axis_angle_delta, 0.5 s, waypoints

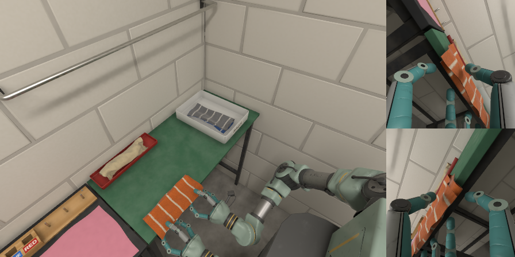R 516 -94 803, 100 0 3, 3 -1 -100, 62, tips 0 -39 147, 34 19 146, -34 20 147. L 518 69 802, 100 0 3, -3 0 100, 62, tips 0 39 146, 33 -20 147, -34 -20 147. Base. Camera 260 215 1625, 45 -53 -72, -78 -62 -3

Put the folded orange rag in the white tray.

right position: 0.0 -0.1 0.9; gripper: 4.5; thumb: 0.0 0.9 0.0; index: -0.7 -0.4 0.0; middle: 0.9 -0.6 0.0
left position: 0.1 0.1 0.9; rotation: -0.43 -0.90 0.09 0.3; gripper: 4.6; thumb: 0.0 -0.8 0.0; index: -0.7 0.4 -0.1; middle: 0.8 0.5 -0.1
base: 0.0 0.0 0.0
